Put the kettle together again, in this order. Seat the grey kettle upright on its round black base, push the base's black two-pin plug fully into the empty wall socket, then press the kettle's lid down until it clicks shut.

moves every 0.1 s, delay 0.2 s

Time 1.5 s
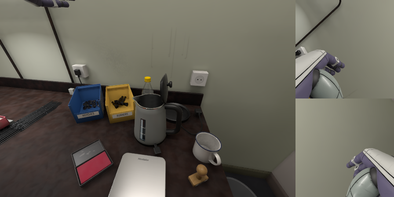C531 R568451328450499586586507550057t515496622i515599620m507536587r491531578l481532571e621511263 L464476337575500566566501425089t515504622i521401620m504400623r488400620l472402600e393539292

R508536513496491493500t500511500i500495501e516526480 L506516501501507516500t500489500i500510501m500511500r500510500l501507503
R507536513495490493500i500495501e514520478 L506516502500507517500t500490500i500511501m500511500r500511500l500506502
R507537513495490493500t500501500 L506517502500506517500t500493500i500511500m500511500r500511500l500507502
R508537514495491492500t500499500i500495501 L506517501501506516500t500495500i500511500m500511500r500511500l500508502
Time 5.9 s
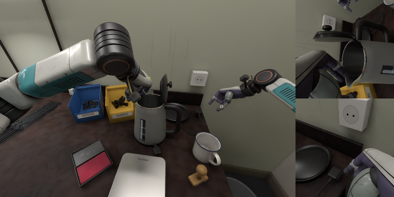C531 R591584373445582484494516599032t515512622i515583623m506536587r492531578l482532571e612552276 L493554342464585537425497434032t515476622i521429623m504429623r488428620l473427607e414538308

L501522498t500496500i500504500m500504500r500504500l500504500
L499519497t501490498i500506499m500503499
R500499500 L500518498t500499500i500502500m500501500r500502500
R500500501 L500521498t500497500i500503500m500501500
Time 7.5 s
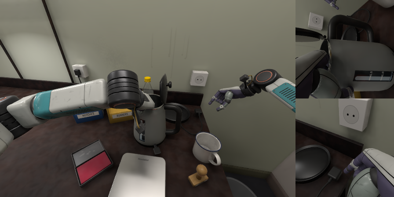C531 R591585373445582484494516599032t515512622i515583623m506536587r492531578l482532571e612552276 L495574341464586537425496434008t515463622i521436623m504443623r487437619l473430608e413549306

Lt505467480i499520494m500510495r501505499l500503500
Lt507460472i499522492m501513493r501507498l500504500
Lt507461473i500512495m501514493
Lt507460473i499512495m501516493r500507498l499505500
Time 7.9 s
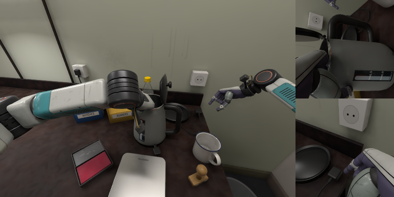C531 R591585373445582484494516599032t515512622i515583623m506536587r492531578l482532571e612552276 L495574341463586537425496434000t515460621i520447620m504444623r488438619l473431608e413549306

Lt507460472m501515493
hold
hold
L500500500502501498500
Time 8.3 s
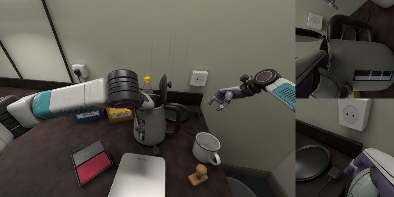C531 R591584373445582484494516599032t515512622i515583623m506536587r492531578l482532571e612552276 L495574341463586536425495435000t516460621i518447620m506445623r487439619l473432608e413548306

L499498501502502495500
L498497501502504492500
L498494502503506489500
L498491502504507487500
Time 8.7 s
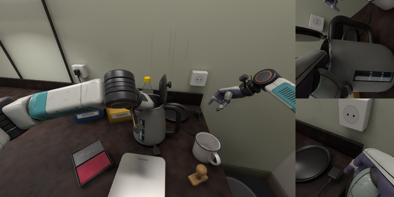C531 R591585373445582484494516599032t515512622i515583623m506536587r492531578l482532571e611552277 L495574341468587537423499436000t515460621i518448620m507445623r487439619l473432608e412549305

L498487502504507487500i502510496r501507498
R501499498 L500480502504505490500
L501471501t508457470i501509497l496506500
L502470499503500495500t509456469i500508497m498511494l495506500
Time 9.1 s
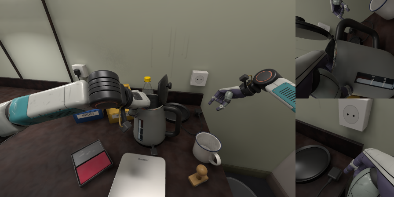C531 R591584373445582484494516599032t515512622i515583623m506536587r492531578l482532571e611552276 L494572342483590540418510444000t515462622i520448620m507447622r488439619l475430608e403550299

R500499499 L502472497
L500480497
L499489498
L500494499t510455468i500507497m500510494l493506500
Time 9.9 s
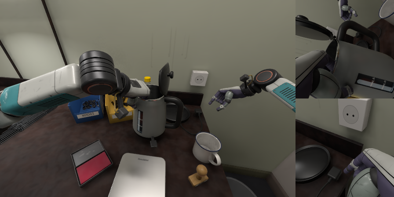C531 R591584373445582484494516599032t515512622i515583623m506536587r492531578l482532571e612552276 L495562342485590542418513444000t514463622i521448620m502447622r488441619l475431608e403546299

L500493497i499506498m502510495l492505500
L500493497502500496500
R500500500
R500499499 L502495499502500496500t511454467l492505500
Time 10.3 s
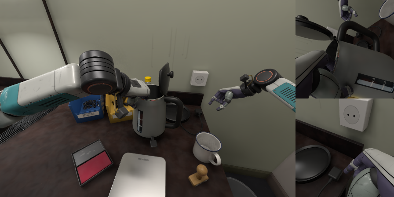C531 R591584373445582484494516599032t515512622i515583623m506536587r492531578l482532571e612552276 L495562342485590542418513444001t514463622i521448620m502447622r488441619l475431608e403546300

hold
L502495499502501496500
R500499499 L507494505502504496500i500507497l491505500
L514494512501508497500
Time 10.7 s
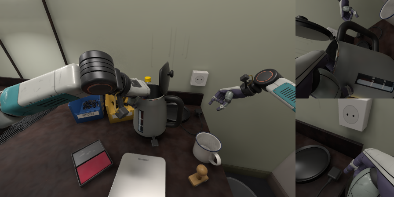C531 R591584373445582484494516599032t515512622i515583623m506536587r492531578l482532571e612552276 L495562342486590542418514445001t515463622i520448620m502447622r488441619l474431608e403546299

R499499499 L522493520500512497500
R499499499 L528493525499515496500
L529493527499516496500t511454466i500506498l490504500
L528493527500516497500
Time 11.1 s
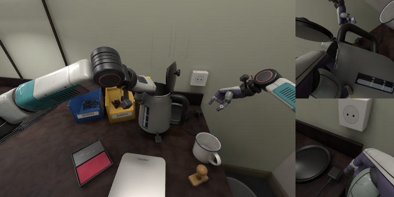C531 R591584373445582484494516599032t515512622i515583623m506536587r492531578l482532571e612552276 L503561349492591542411512457001t515463622i520448620m502447622r488442619l474431608e407546302

L526493529500516497500
L525493531500515497500
L523494532500515497500m503511494l490505499
L520494533501515496500
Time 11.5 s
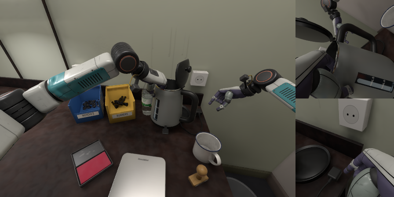C531 R591585373445582484494516599032t515512622i515583623m506536587r492531578l482532571e612552276 L515561363502592539403511479001t515463622i520447620m502447622r488442619l473432608e419546309

L518494534501515496500
L517494535501514496500m500510494l489501500
L516494533501513496500
L515494530501513496500
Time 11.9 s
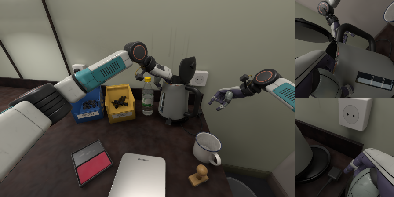C531 R591585373445582484494516599032t515512622i515583623m506536587r492531578l482532571e612552276 L524561379510592537401510502000t517462622i520447620m506447622r488442619l473433608e434544314

L512497522500510496500r500504499l490503500
R500499499 L508503514500506497500
R499499499 L502508506500503497500
L499509500t508456467r500505498l490504499
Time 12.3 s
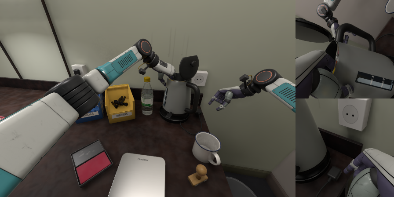C531 R591585373445582484494516599032t515512622i515583623m506536587r492531578l482532571e611552276 L531562392517592536402511519000t517462622i520447620m505447622r488442619l473432608e454540317

R498498499 L499508498
L500504497
L500500497499500498500l490502500
R501498498 L501501498499500501500
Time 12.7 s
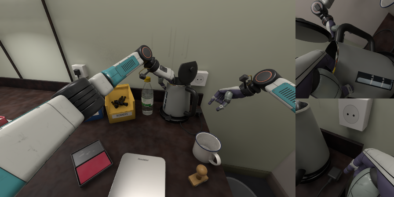C531 R591585373445582484494516599032t515512622i515583623m506536587r492531578l482532571e611552276 L531568393517592536403511520000t517462622i520446620m505447622r488442619l473433608e458541317

L501502498500500503500
L500503498500500503500
L499503498500500501500l491504499
hold
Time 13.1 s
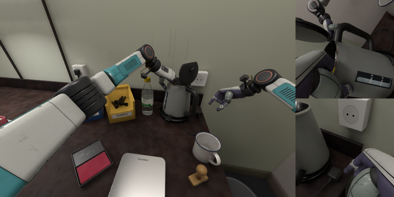C531 R591585373445582484494516599032t515512622i515583623m506536587r492531578l482532571e611552276 L531569393512592537402505520000t517461622i520446620m505447622r488442619l472433608e460540317

hold
R499502504 L499500499499500496500i500508497l493502500
R498505509499501500500 L499498500499500493500
R497508513498502499500 L497496499499500492500
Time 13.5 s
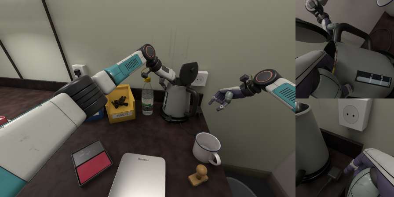C531 R591585373445582484494516599032t515512622i515583623m506536587r492531578l482532571e611552276 L531569393511593536402504520000t517461622i520446621m505447622r488442619l472434608e460540318

R498510516499503499500 L496494497500500492500
R498510518499503499500 L496495497500500495500e490501501
R497510516499503499500 L497496496e495498501
R498507513499502499500e477492518 L498498497501500499500e499500501
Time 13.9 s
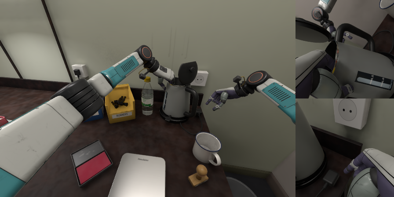C531 R590590380444581484498518598032t515512622i515583623m506536587r492531578l482532571e605551282 L530568392517592535403510520000t517461622i521446620m505447622r488442619l473432608e457542317

R499507509499502499500e483496514 L499500498501500500500e500500503
R500503505e489496508 L501500499500500500500
Re496497503 Lt507457467l494504500
hold
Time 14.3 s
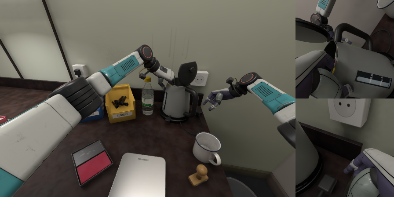C531 R590593385445582484501520598032t515512622i515583623m506536587r492531578l482532571e594547290 L530568392514592536402506520000t517460622i521446620m505447622r488442619l472433608e456541317

hold
L498500499l494505499
R498500499
R494504499502501499500
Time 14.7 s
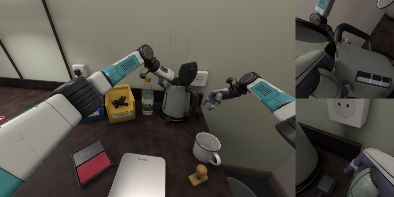C531 R590593385445582484501520598032t515512622i515583623m506536587r492531578l482532571e593546291 L530568392513592536402506520000t517461622i521446620m505447622r488442619l473433608e457540318

R489509498503501499500 Ll495503500
R487512497503501500500
R487511498503501500500
R489509498 L499500499
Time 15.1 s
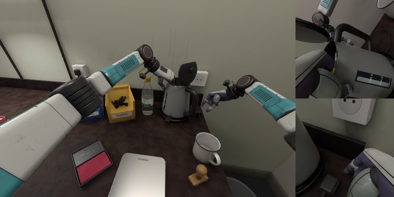C531 R586596385446583487502517599032t515512622i515583623m506536587r492531578l482532571e597551288 L530568392513593536402506520000t517460621i521446620m505447622r488442619l473433608e456541318

R492507498t500502500
R493506499t500504500i500497500
R493507500t500505500 Lt506457468l496504500
Rt500503500i500497500
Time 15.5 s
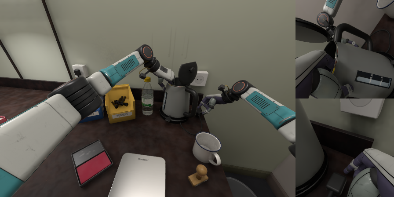C531 R582600384446583489503515599031t515513622i515583623m506536587r492531578l482532571e600556284 L530568392513592536402506520000t517460621i521446620m505447622r488442619l473433608e456541318

R499501501i500496500
Rt500503500i500495500 Ll496506499
Rt500506500i500493500
Rt500509500i500491500
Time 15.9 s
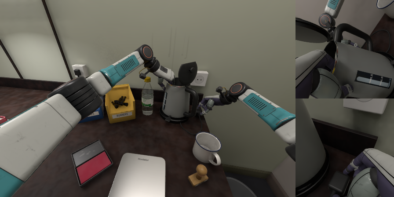C531 R581602385445583489503515599025t515517622i515578623m506536587r492531578l482532571e599557285 L530568392513592536402506520000t517460622i521446620m505447622r488442619l473433608e456541318

Rt500508500i500494500 Ll496504500
Rt501506498i501488498m500500499
R500499499t502525492i504468493m500499497r500499497l501500497
Rt504540482i507454483m500498496r500499496l502499496
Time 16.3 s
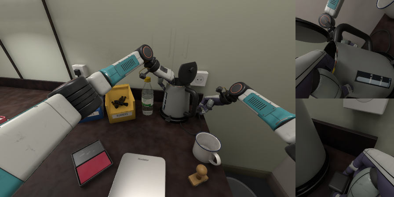C531 R581602385445583489503515599019t515521623i515573623m506536587r492531578l482532571e599557285 L530569392513593536402506520000t517460621i521446620m505447622r488442619l473434608e456541318

Rt505545479i509451479m500498496r500499496
Rt506546478m500498496r500499496l502499496
Ri509452478m500498496r500499496l501499496 Ll497505500
Rt505544479i509453479m500499496r500499496l501499496
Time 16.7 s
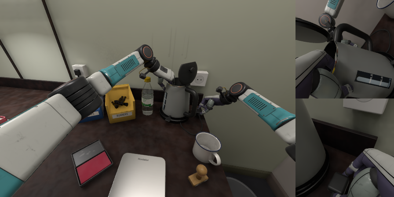C531 R581602385445583489503515599016t515521622i515569623m506534583r492530574l483531566e599557285 L530568392513593536402506520000t517460622i521446620m505447622r488442619l473433608e456541318

Rt505541481i509454481m500499496r500499496l501500496 Ll497506499
Rt504538484i508457484m500499496r500499496l501500497 Ll497507499
Rt504536486i507460486m500499496r500499496l501500497
Rt503534487i506462487m500499496r500499496 Lt506457468l497504500
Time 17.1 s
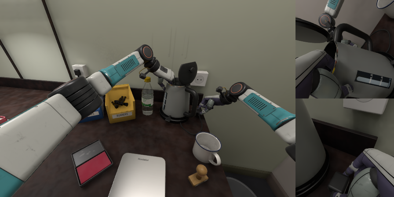C531 R581602385445583489503515599015t515522622i515570623m507533578r492529570l483530561e599557285 L530569392513593536402506520000t517460622i521446620m505447622r488442619l473434608e456541317

Rt503532488i506464488m500499496r500500496l500501498
R499498499t503532489i505465489m500500497 L500500499
R498498499t503531489m500500498l500501499 L499500499l498506499
Rt503533488i504464488m500501498r499501498
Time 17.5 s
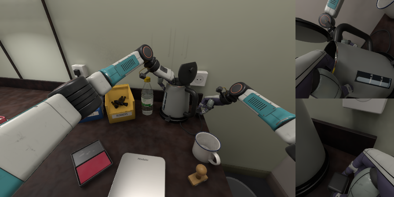C531 R581602385445583489503515599015t515521622i516570623m507531573r492528566l483531558e599557285 L530568392513593536402506520000t516460622i521446620m505447622r488442619l473433608e456541317

Ri505464488m500501498 L499500500
Rt504536486i505461486
hold
R501497499t505537486i504460486 L500500499
